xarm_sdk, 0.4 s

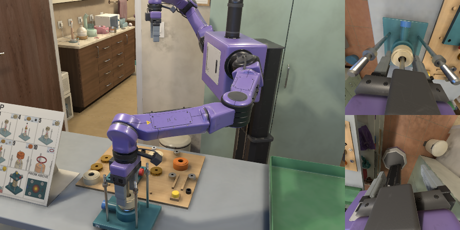R 360 -225 399, 0 0 -100, 0 -100 0, 94. L 539 562 91, 0 0 -100, -51 -86 0, 59. Base. Camera 552 1303 676, -17 -90 -41, -98 18 3
right.set_servo_cartesian([359.9, -224.5, 398.9, -180.0, 0.0, 0.0])
right.set_gripper_position(850)
left.set_servo_cartesian([538.5, 562.1, 91.2, -179.8, 0.0, -30.4])
left.set_gripper_position(529)
base.move(0.0, 0.0, 0.0)

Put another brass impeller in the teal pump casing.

right.set_servo_cartesian([359.9, -224.7, 398.8, -180.0, 0.0, 0.0])
left.set_servo_cartesian([538.7, 562.3, 99.8, -179.8, 0.0, -30.4])
left.set_gripper_position(650)
